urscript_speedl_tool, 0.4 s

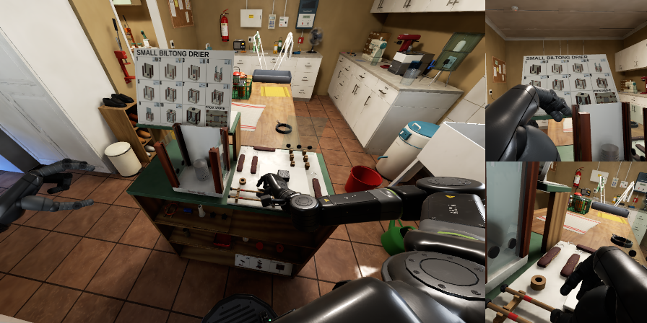R 62 488 382, -46 81 35, 7 -37 93, 10, tips 15 29 124, 15 63 125, 6 43 74, -10 40 66, -22 40 60. L -385 312 256, 70 50 51, 7 66 -75, 69, tips 15 -5 125, 23 -89 126, 7 -89 126, -10 -40 66, -21 -39 60. Base. Head -20 42. Camera 577, 0 67 74, 100 0 0

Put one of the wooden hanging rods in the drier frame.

speedl(in_tool([-0.007, -0.025, -0.001, -0.03, 0.04, 0.11]), a=5) # right
rq_move(232) # right
set_thumb([0.000, -0.001, 0.001]) # right
set_index([-0.001, 0.007, 0.001]) # right
set_middle([0.000, 0.000, 0.000]) # right
set_ring([0.000, 0.000, 0.002]) # right
set_little([0.001, -0.003, 0.000]) # right
speedl(in_tool([0.000, 0.000, 0.000, 0.00, 0.00, 0.00]), a=5) # left
rq_move(72) # left
set_thumb([0.000, 0.000, 0.000]) # left
set_index([0.000, 0.000, 0.000]) # left
set_middle([0.000, 0.000, 0.000]) # left
set_ring([0.000, 0.000, 0.000]) # left
set_little([0.000, 0.000, 0.000]) # left
set_base([0.000, 0.000, 0.000])
set_head([0.00, 0.00])
